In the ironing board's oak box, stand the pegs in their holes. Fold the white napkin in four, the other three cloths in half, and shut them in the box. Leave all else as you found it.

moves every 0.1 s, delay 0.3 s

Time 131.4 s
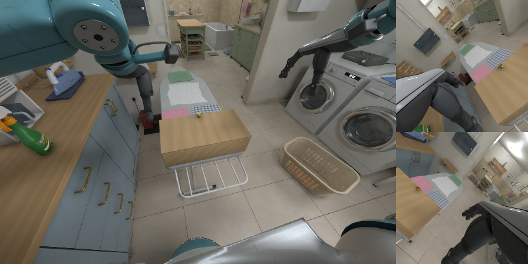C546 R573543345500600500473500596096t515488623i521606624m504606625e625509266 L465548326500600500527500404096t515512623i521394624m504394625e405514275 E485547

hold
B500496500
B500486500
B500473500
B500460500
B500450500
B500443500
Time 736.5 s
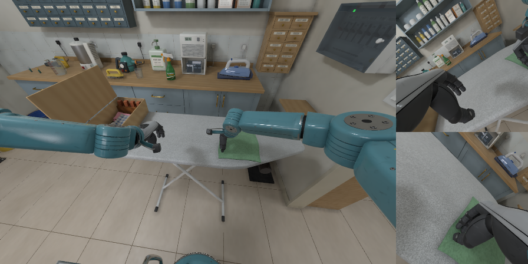C542 R528621353498597477512523597010t515534624i521560626m504560626e579544295 L461592337515596523500523403047t515484624i522423626m504422625e384532286 E506543

R480502491i500501500e488499504 L486505503502502500500i500499500m500499500e490502488
R481502492e488500503 L486506503501502499500m500499500
R480502492 L487505504502502499500t500501500i500498500
R481502492m501501500 L487506503502502500500m500499500
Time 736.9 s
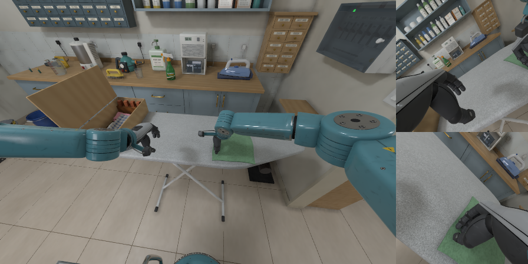C542 R519620350498597477512523597010t515534624i521559626m504559625e574543297 L454594338516595525496526404050t515485624i522421626m504421625e378534278 E506543

R480502492 L486506503502503500500t500502500m500498500
R481502492 L486506503m500499500
R480502492m500501500 L488505502501502500500m500499500
R480502492 L491504502501502500500
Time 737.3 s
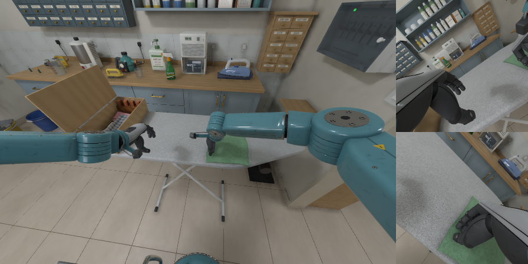C542 R513620347498597477512523597010t515534624i521559625m504559625e570544297 L449596339517595527494529404051t515486624i522420626m504420625e376535274 E506543

R481502492i500502500 L494503501501501500500
R481502493 L497502501
R481502493m499500501
R481502492
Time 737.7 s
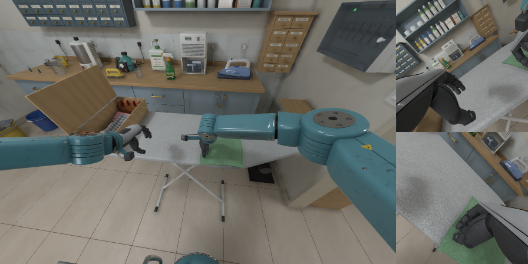C542 R504620344498597477512523596010t515534624i521559625m505560625e563545298 L444598340518594528490530405054t514488624i522419626m504419625e372537269 E506543

R481502492
R481502492e487509499
R482502493i501501501e489514498
R486502494i501500501e492513498
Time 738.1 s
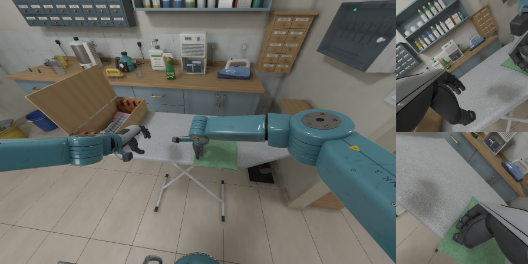C542 R497620342498597477512523596010t515534624i521560625m504559625e558546298 L444598340518594529490531405054t515488624i522419626m504419625e372537269 E506543

R490502496e494509498
R494502497e498506498
Rm501501500e499503499
Ri500501500
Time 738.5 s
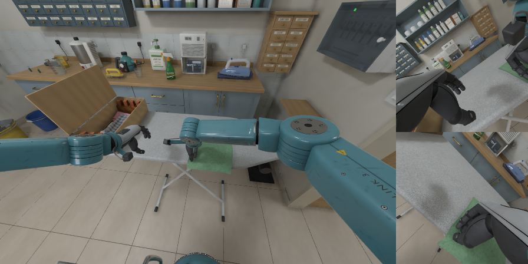C542 R491620339498597477512523596010t515534624i521559626m504559625e554550297 L444598340518594529490531405054t515488624i522419626m504419625e372537269 E506543

L500500500
Rm500501501
Ri500501500
Rt500499500i500502500
R500500498 L500500500
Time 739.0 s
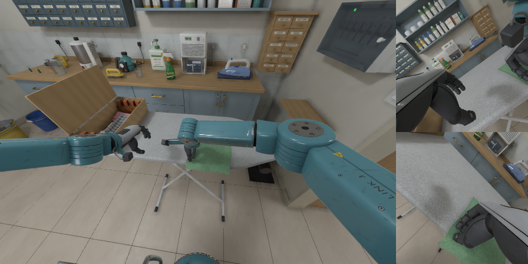C542 R491620339497597477512523596010t515534624i521559625m504559625e554550297 L444598340518594529490531405054t515488624i522419626m504419625e372537269 E506543

R500498498501500501500t500498500i500504500m500503500e505503500 L501501499501501500500
R502494498504500501500m500503500e507501501 L504501499502501500500
R504490498506500501500t500497500i500504500m500505500 L506502498502501499500
R506488498507500500500i500501500m500503500 L507502498503501499500
R507488497508500500500t500496500i500502500 L507503497i499499500
R510489495509500501500m500501499 L509503497503500500500
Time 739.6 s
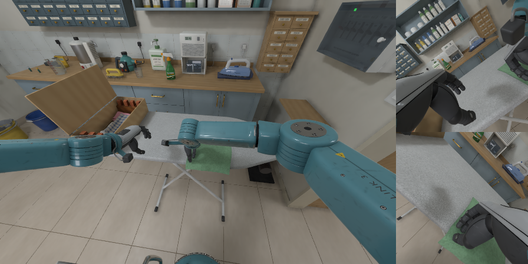C542 R491618339496598481512520597015t515532624i521563625m504562626e558550297 L445598340519593530489532406054t515488624i522419626m504419625e373537269 E506543

R515492492510500501500t500497500i500503500m500502499 L511504496503501500500i500499500
R520494490511500501500t500496500i500503500m500503500 L513504495504501499500
R522495489512500500500i500503500m500503500 L514504495504500499500m500499500
R524497487513500500500t500496500i500504500m500504500 L514505495504500499500
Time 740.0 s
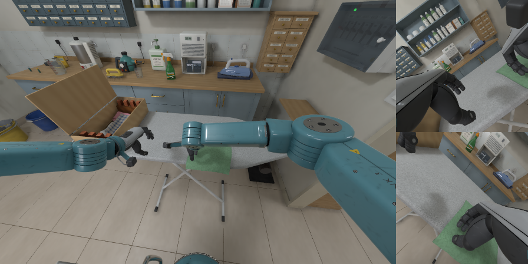C542 R495614337495600493512508599021t515529624i521565625m504565625e565548297 L448600339520592534489536407054t515488624i521419626m504419625e374539271 E506543

R526498486514500500500m500503500e525499495 L515505494504500499500t501501500e509505513
R526499486514500500500t500495500i500504500m500505500e524500494 L516505494504500499500
R525499486514500500500t500497500m500503500e521502494 L516506494505501499500i500499500
R523502486514500500500t500495500i500504500m500505500e518506494 L517508493505501499500
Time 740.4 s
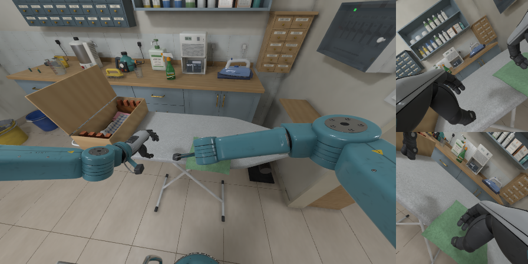C542 R504612333495599512512489599029t515525624i521569625m504569625e576547295 L454601337521590539489542410055t515488624i521418626m504418625e377542276 E506543

R521504487514499500500t500497500m500502500 L518510491506500499500
R518506488514499500500t500496500i500504500m500504500 L519511490508500499500
R516508487515499500500 L520513489509500499500t500501500m500499500
R514509487515499500500t500496500i500504500m500504500 L521515488510500498500
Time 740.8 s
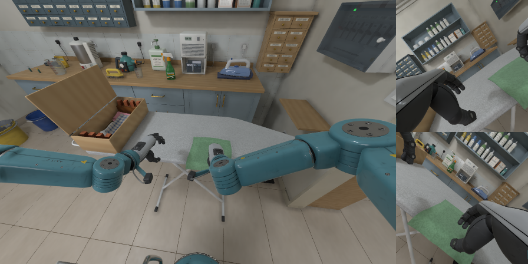C542 R515612328494594533511468594038t515520624i521573625m504574625e584549293 L461604334523586545489548413056t515488624i521418626m504418625e382547282 E506543

R514510488515499500500i500502500 L522516487510500498500i500499500e525528514
R513510489515499500500t501496500i500503500m500503500e508525489 L522516487510500499500
R512510490515499500500e510530485 L521515488510500499500t500501500m500499500
R511511491514499500500t500497500i500503500m500503500e509529484 L519515490510500499500
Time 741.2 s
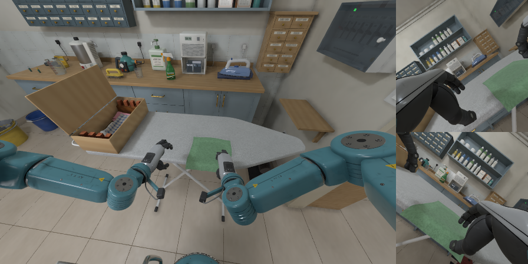C542 R521615323493585552510449585046t515516624i521578625m504578625e587557290 L470610330525579556490560421057t515489624i521418626m504417625e391558288 E506543

R510511493513500499500e507526484 L517515492510500499500
R507511496512500499500t500498500i500502500m500502500e505525484 L514515495510500499500
R505512498512500499500t500498500i500502500m500502500e503524485 L513515497509500499500i500499500e516524495
R504512499511499499500i500502500e502522485 L511515498509500499500e514524493
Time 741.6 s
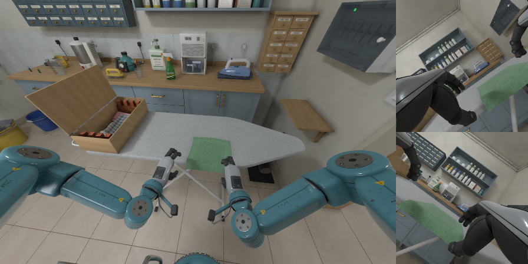C542 R526618320492572568509432573053t515513624i521580625m504581625e591569284 L479616326526569568491571430058t515490624i521417626m504417625e402570291 E506543

R503511500511499499500t500498500i500502500m500502500e501521485 L510515499509500498500t500501500m500499500e513522492
R503511500510500499500e500520485 L510514499509500498500e514520492
R503511500509500499500i500501500e499519485 L509513499508500499500e512518491
R502508500507500499500e499514488 L507509500506500500500e509513493
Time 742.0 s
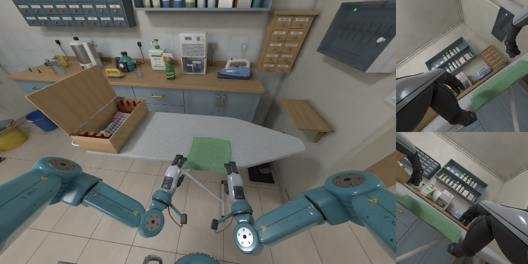C542 R529622319492562578508422562056t515511624i521582625m504583625e592576279 L484621325526560576492579440059t515490624i521416626m504416625e407577289 E506543

R501505501504500499500e499509492 L504506500503500500500
R500503501502500500500 L502503500
hold
hold
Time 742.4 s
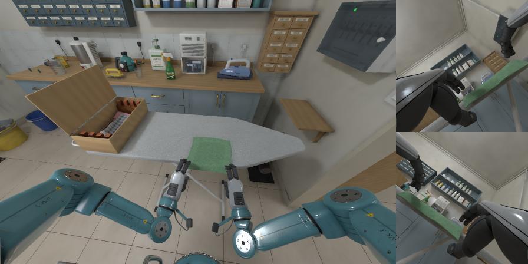C542 R530626320493550586506414550059t515510624i521584625m504584625e591584272 L488626325527550582494586450060t515490624i521416626m504416625e413585285 E506543

hold
R500500502 L500500502
R500500504e503502496 L500500505
R501499508e504503495 L500500509
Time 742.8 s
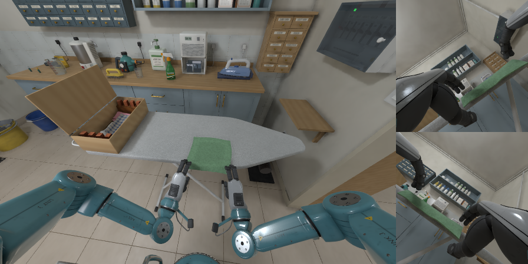C542 R530627320493549587506413550059t515510624i521584625m504584625e591585272 L488626325527550582494586450060t515490624i521416626m504416625e413586285 E506543

R502500510e504502496 L501500512
R502500512e502501497 L501500514
R501500512e502500498 L501500514
R501499512e502501498 L502499512
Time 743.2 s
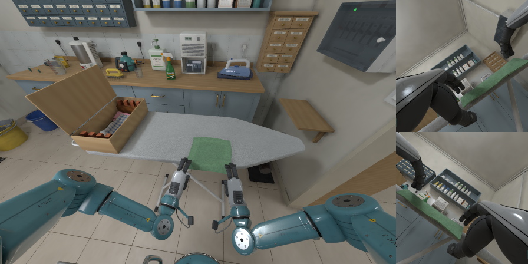C542 R530627323493549587506413550059t515510624i521584625m504584625e593585270 L488626328527550582494586450060t515490624i521416626m504416625e413585286 E506543

R501499511e502501498 L502500511
R501499511 L501500511
R501499510t500501500i500499500m500499500 L501499510t500499500
R501498507 L500499506i500501500m500501500
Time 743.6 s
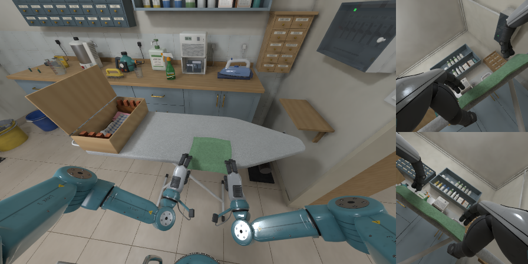C542 R530627327493549587506413550059t515510624i521584625m504584625e593586270 L489626333527550582494586450060t515490624i521416626m504416625e414584287 E506543

Rt500502500i500498500m500498500 L500498502t500497500i500503500m500503500
R500498499t500506500i500497500m500499500 L500498499501500500500t500495500m500502500
R499497497t500503500m500498500 L500498498t500498500m500502500
R500497497t500503500m500499500 L499498497t500497500i500502500
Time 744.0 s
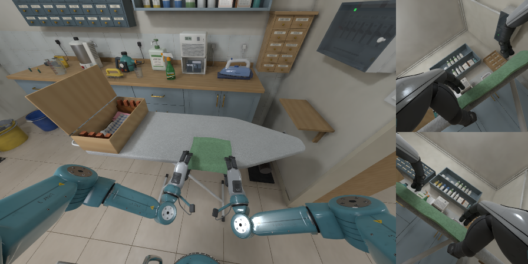C542 R531626331493549587506413550057t515511624i521583625m504583625e593585270 L489626337527550582494586450058t515489624i521417626m504417625e414583288 E506543

R500497497t500508500i499494500m500496500 L499498497t500492500i500506500m500503500
R500498497t500502500i500497500m500496500 L500498497t500497500i500504500m500504500
R499498497t500504500i500497500m500498500 L500498496t500496500i500503500m500502500
R499498496t500500501i500498500m500499500 L500497496t499500500i500502500m500502500
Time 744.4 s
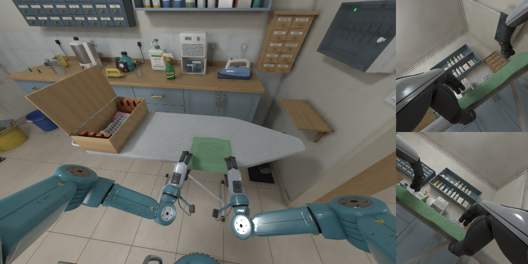C542 R531625330493549587506413550051t515515624i521580625m504582625e594585270 L489625336527549583494587451052t515486624i521420626m504418625e414583288 E506543

R499498496t500503500i500495500m500495500 L499498497t500497500i500505500m500505500
R500498496i500496500 L499498497t500497500
R500498497t500505500i500495500m500495500 L500498497t500496500i500505500m500505500
R500498497t500504500m500495500 L500498497t500496500m500505500
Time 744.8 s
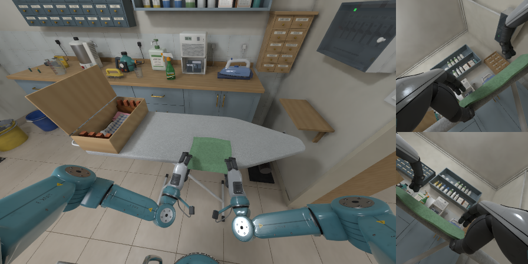C542 R530624328493549587506413550043t515519625i521576625m504578625e594585269 L489624334527549583494587451044t515482624i521424626m504422625e413583288 E506543

R499498496t500502500i500498500m500499500 L500499497i500503500m500501500
R499499496t500508498i500494499m500497499 L499499498t501491498i500507498m500503499
R500499497t500504500i500496500m500496500 L499499498t500497500i500505500m500504500
R500499497t500503500i500496500 L500498498t500497500
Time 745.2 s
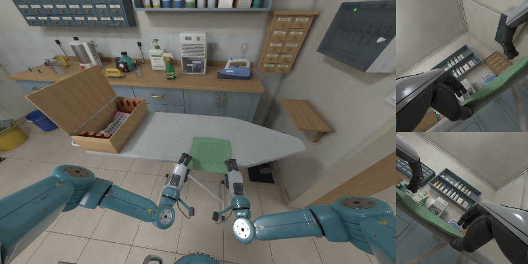C542 R530623327493549587506413550033t515523625i521570625m504572625e595585269 L489623333528549583494587451034t515478624i521430626m504428625e413583288 E506543

R500499497t500501501m500496501 L500499498t499499501m500504501
Rt500501500m500501500 L500499499t500499500i500502500m500501500
Rt500508498i500495499m500498499 Lt500492498i500506498m500503499
Rt500502500i500499500m500499500 Lt500499500i500499500m500502500
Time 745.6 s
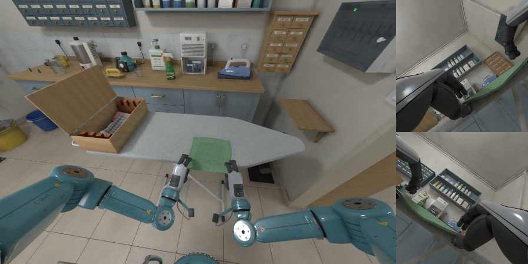C542 R530623325493549587506413550024t515528624i521565625m504567625e595585268 L488623332527549583494587451024t515473624i521435626m504433625e412583287 E506543

Rt500506498i500497499m500496499 L500500500i500499500
Rt500496501i500502501m500501501 Lt500500501i500501500
R500499499t500503500i500497500m500499500 L500500499t500501500i500499500
Rt500496502i500502501m500499501
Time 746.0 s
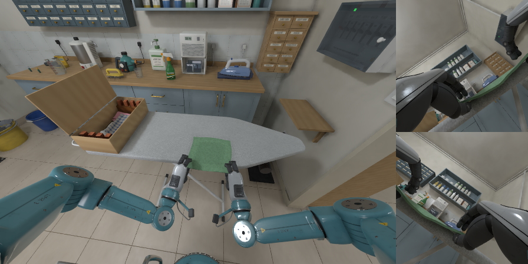C542 R530623325493549587506413550016t515533623i521562624m504565625e595585268 L488622332527549583494587451020t515470624i521436625m504435625e412583287 E506543

R500500500t500498501i500501500 Lt500501500
Rm500499500
hold
hold
Rt500501500i500499500m500499500 Lt500498500i500502500m500502500
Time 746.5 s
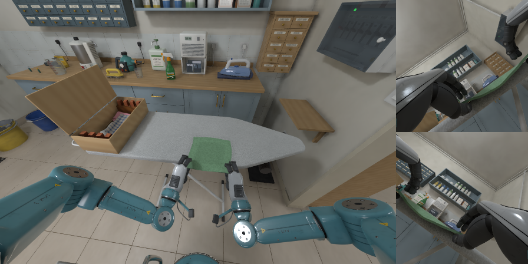C542 R530622325493549587506413550019t515530625i521564625m504564626e595585268 L488622332527549583494587451021t515471624i521435625m504435625e412583287 E506543

Lt500497500i500501500
R500500499 Lt501491498i499505499m500503499
Lt500499500i500501500m500501500
Rt500504500i500498500m500497500 L500500499t500495499i500504499m500503499
R500500499t500505500i500496500m500495500 Lt499502501i500500501m500501500
R500501499i500496500 L500501498t500499501i500503501m500504500
R500501499t500506498i500497499m500498499 Lt500502500i500499500m500499500
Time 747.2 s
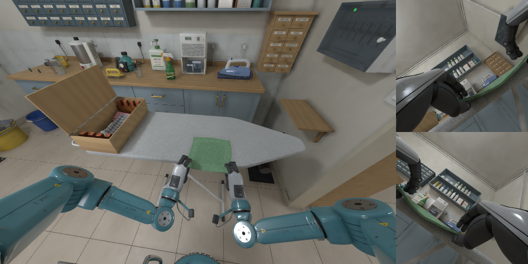C542 R530622325493549587506413550018t515530625i521563625m504563625e595585268 L488622332527549583494587451012t516465623i521439625m504438625e412583287 E506543

Rt500501500i500499500m500499500 Lt501492498i500505498m500503499
Rt500502500i500498500m500498500 Lt500499500i500503500m500502500
Rt500501500i500499500m499500500 Lt500498501m500504501
Rt501510497i500494498m500497499 Lt499500501i500502501m500503501
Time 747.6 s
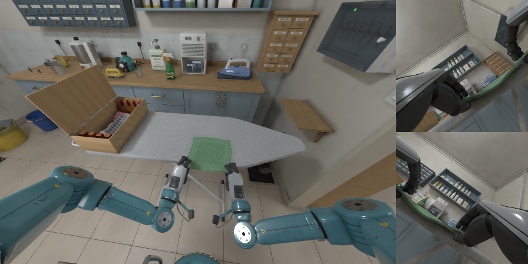C542 R530623324493549587506413550006t516537624i521559625m504559625e595585268 L488623331527549583494587451011t515466624i521440625m504440625e412583287 E506543

Rt501517493i499490496m500494497 Lt500495499i500503499m500501500
Rt502517493i499490496 Lt501487496i499509497m500504498
Lt502482493i499511495m500506497
Rt502515494
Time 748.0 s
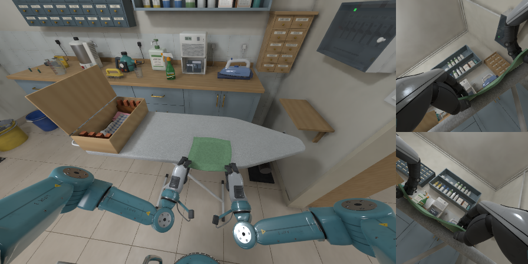C542 R530623324493549587506413550001t516540623i521556624m504557625e595585268 L488623331527549583494587451004t515463624i521444625m504444625e412583287 E506543

Lt502483493i500512495
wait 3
R500497501499500500500 L500497501498500500500
R500494502497500500500 L500494502497500500500e498493505
R501490504495501501500 L501490503495501501500
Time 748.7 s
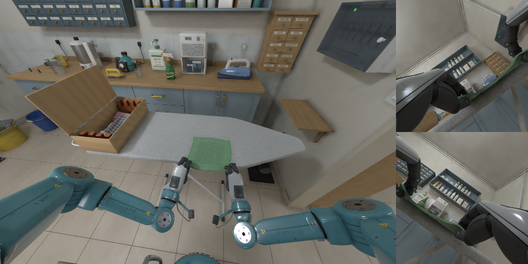C542 R530623324493549587506413550000t515541623i520555624m504556624e595585268 L488623331527549583494587451000t516460623i522444625m504446624e412583287 E506543

R502487505493501501500e507488506 L502487504493501501500
R502484506492501501500e509485507 L502484505492501501500
R503483507491500501500e510484505 L502483506491500501500
R504481508490500501500e512483504 L503481506490500501500
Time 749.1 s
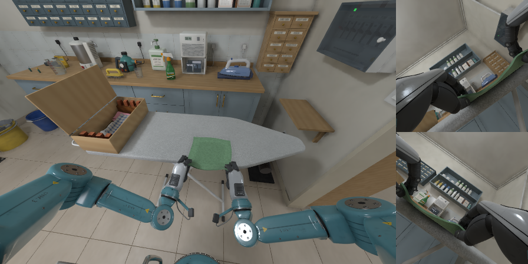C542 R530620325493553585507416553000t515541623i520555624m504556624e597584269 L489620332528553580493584447000t516460623i522445625m504446624e411581289 E506543

R505479509490500501500e513481504 L504480506490500501500
R505478509489499502500e514478504 L506478507489499501500
R507477510488498502500e515474504 L507477508488498502500
R508477510487498502500 L507476508487498502500
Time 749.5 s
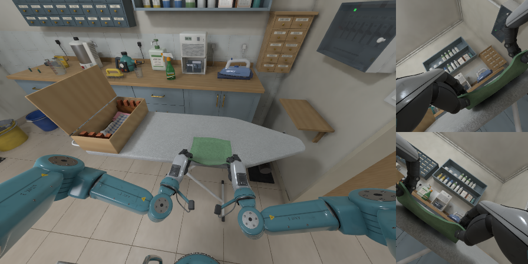C542 R532614328493563577508423564000t515541623i520555624m504556624e601577271 L489614334527563573492577436000t516460624i522445625m504446624e408574291 E506543

R508476511487498501500 L508476507487498501500
R508475510488498501500 L508475507487498501500e506479512
R508475509488497501500 L509475506488498501500e509478513
R510474509488497501500 L510473504488497501500m500504498
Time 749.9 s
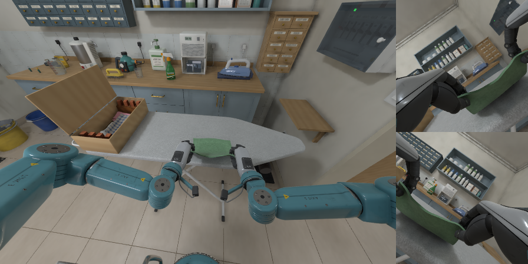C542 R535604332490577563509438578000t515542623i520555624m504556624e609564273 L492603337524577559492562422000t516460624i522445625m504446624e408565296 E506543

R511472508488497501500 L510473502488496501500
R512471506489496501500 L511472500489496501500t501483493
R512471505489496501500e512467492 L512471499489496501500e518480511
R512471506489496501500 L513470498490496500500e519479511
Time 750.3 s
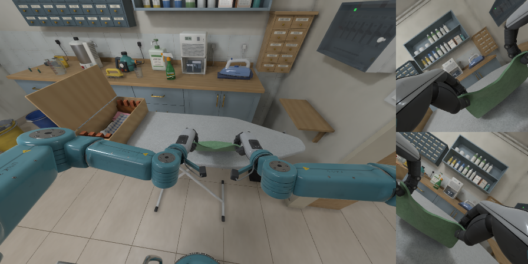C542 R538594335487586550506451587000t515542623i520555624m504556624e613555272 L496594338521586547494549413000t516460624i522445625m504446624e411558300 E506543

R512471505490496500500 L512470498490496500500
R512472504491495500500 L511472497490496500500
R511471502492495500500 L511471496492496500500
R510472500492496500500 L510473494493496500500
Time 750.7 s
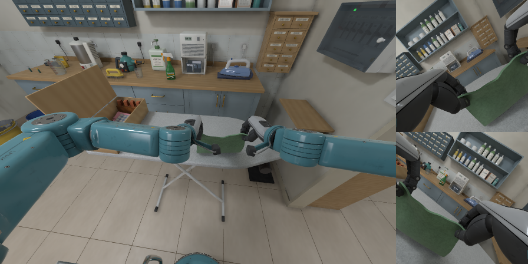C542 R543582337484592535502465594000t515542623i520555624m504556624e618542270 L501582338518592534499535406000t516460624i522445625m504446624e418550305 E506543

R509473498494497500500 L510473493494496500500e519481504
R509474497495497500500 L509474492495496500500e518475503
R509474496495496500500 L509474490496496500500e516469502
R509475496495496499500 L509474490496497500500e513470501
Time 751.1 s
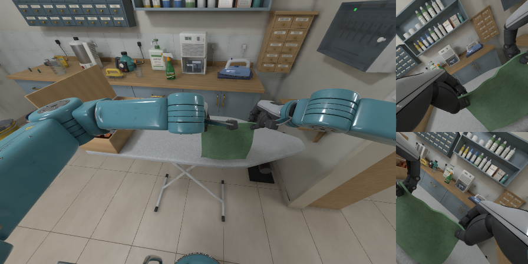C542 R547570338482596522495477597000t515542623i520555624m504556624e621533266 L505570335517596523505523403000t516460624i522445625m504446624e426544308 E506543

R508474496496496499500 L508474491496497500500e512470499
R507475496496497500500 L508475491496496499500e511468497
R507477496496497500500 L508476491496496499500e510470496
R506483497497498500500 L506482493497498500500e507477496
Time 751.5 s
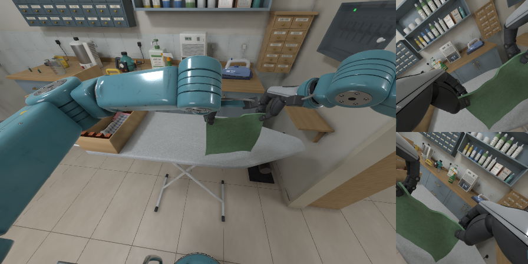C542 R551558336482597513489484598000t515542623i520555624m504556624e622526263 L509558331516597517510516402000t516460624i522445625m504446624e434529309 E506543

R504489498498498500500 L504489496498499500500e505484497
R501494499 L502495499e502492499
Le501497499
hold
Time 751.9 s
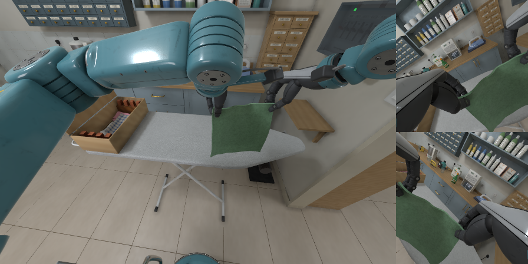C542 R554549334481598508485489598000t515542623i520555624m504556624e623523262 L512549327515598513515511402000t516460624i522445625m504446624e438519307 E506543

hold
hold
hold
hold
